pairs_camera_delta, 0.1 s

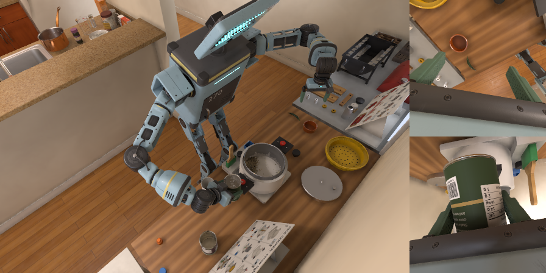R 129 228 1091, 68 -12 72, -67 -49 55, 74. L 558 -190 1242, 7 62 78, -100 1 8, 107. Base. Camera 1209, -7 -61 -79

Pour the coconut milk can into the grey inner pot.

R: position x=-9 y=+34 z=+36 rotation rx=+3.9 ry=+0.0 rz=-0.3 grip=-7 | L: position x=+0 y=+0 z=+0 | base forward=+0 left=+0 turn_left=+0.0
